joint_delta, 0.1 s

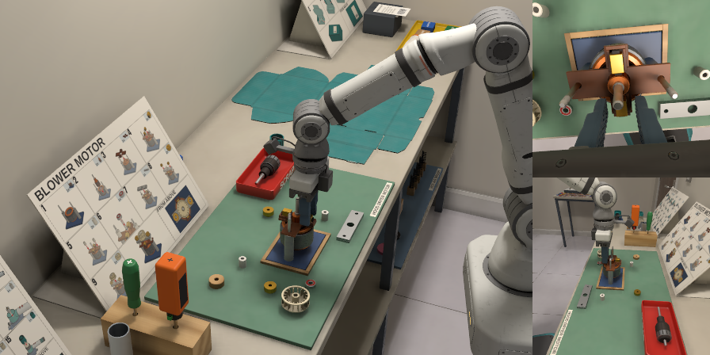R joints -6 15 109 0 56 20, 525 45 111, 0 -1 -100, -25 -97 1, 29. Torso joints 344. Camera 421 1345 1067, 12 -82 -55, -99 -14 0

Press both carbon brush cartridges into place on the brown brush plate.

R500500500500500500506
